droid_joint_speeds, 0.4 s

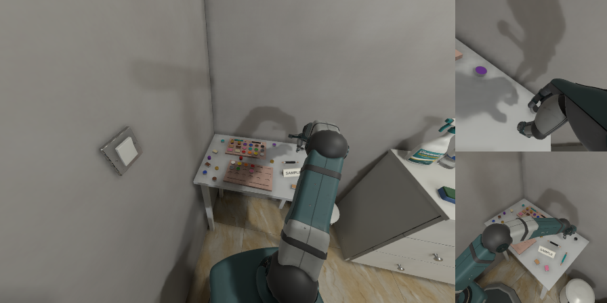R joints 34 48 72 23 -2, 661 -387 52, -2 -2 -100, 85 -53 0, 21, tips 15 22 124, 16 72 125, 6 44 74. Torso joints 530. Base. Camera 22 160 687, 72 -11 -68, -15 -99 0

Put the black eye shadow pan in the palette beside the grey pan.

[0.10, 0.38, -0.65, 0.27, 0.09, 0.78, 0.000, 0.000, 0.000, 0.000, 0.000, 0.000, 0.000, 0.000, 0.000, 0.000, 0.000, 0.000, 0.000]
